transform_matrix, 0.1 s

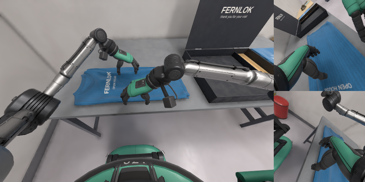R 343 -13 93, 1 0 -100, 9 100 0, 81, tips 15 -1 124, 21 95 125, 4 95 125, -12 95 122, -27 95 107. L 543 28 91, -1 0 -100, -12 99 0, 81, tips 15 1 124, 21 -94 126, 4 -94 125, -13 -95 122, -28 -96 107. Base. Camera 145 -4 460, 58 -3 -81, -5 -100 1
right matrix: -0.996 0.087 0.006 0.343 0.087 0.996 0.000 -0.013 -0.006 0.000 -1.000 0.093; gripper: 0.081; thumb: 0.015 -0.001 0.124; index: 0.021 0.095 0.125; middle: 0.004 0.095 0.125; ring: -0.012 0.095 0.122; little: -0.027 0.095 0.107
left matrix: -0.993 -0.116 -0.007 0.543 -0.116 0.993 0.004 0.028 0.007 0.005 -1.000 0.091; gripper: 0.081; thumb: 0.015 0.001 0.124; index: 0.021 -0.094 0.126; middle: 0.004 -0.094 0.125; ring: -0.013 -0.095 0.122; little: -0.028 -0.096 0.107
base: 0.000 0.000 0.000

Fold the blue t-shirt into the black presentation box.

right matrix: -1.000 0.029 0.006 0.331 0.029 1.000 0.000 -0.002 -0.006 0.001 -1.000 0.089; index: 0.021 0.094 0.125; middle: 0.004 0.094 0.125; little: -0.028 0.096 0.107
left matrix: -0.999 -0.053 -0.006 0.539 -0.053 0.999 0.005 0.019 0.006 0.005 -1.000 0.088; middle: 0.004 -0.095 0.125
